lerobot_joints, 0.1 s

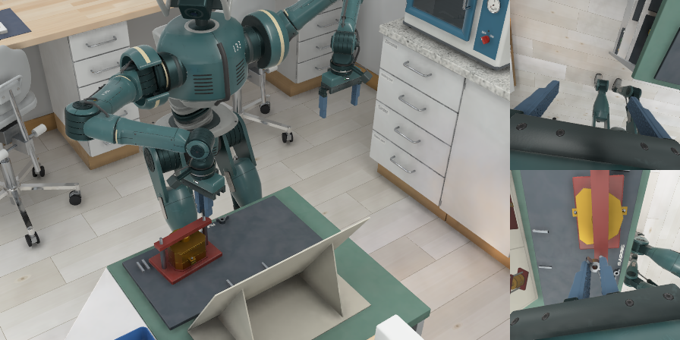R joints 107 54 -107 103 -82 85 -61, 460 -268 158, 0 -1 -100, -96 -30 0, 16. L joints -27 131 35 120 122 -73 47, 370 254 237, 0 0 -100, 0 -100 0, 110. Torso joints 415. Base. Camera 1635 -905 1297, -66 45 -61, 57 82 -1
{"right_j1.pos": 106.7, "right_j2.pos": 54.3, "right_j3.pos": -106.9, "right_j4.pos": 102.5, "right_j5.pos": -81.5, "right_j6.pos": 85.0, "right_j7.pos": -60.8, "right_grip.pos": 14, "left_j1.pos": -27.0, "left_j2.pos": 130.9, "left_j3.pos": 34.6, "left_j4.pos": 120.4, "left_j5.pos": 122.0, "left_j6.pos": -73.2, "left_j7.pos": 47.4, "left_grip.pos": 100, "t1.pos": 414.7, "forward.pos": 0.0, "left.pos": 0.0, "turn_left.pos": 0.0}

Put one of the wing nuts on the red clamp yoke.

{"right_j1.pos": 106.7, "right_j2.pos": 56.5, "right_j3.pos": -107.2, "right_j4.pos": 104.3, "right_j5.pos": -82.1, "right_j6.pos": 85.0, "right_j7.pos": -59.6, "right_grip.pos": 0, "left_j1.pos": -27.0, "left_j2.pos": 130.9, "left_j3.pos": 34.6, "left_j4.pos": 120.4, "left_j5.pos": 122.0, "left_j6.pos": -73.2, "left_j7.pos": 47.4, "left_grip.pos": 100, "t1.pos": 414.8, "forward.pos": 0.0, "left.pos": -0.2, "turn_left.pos": 0.0}
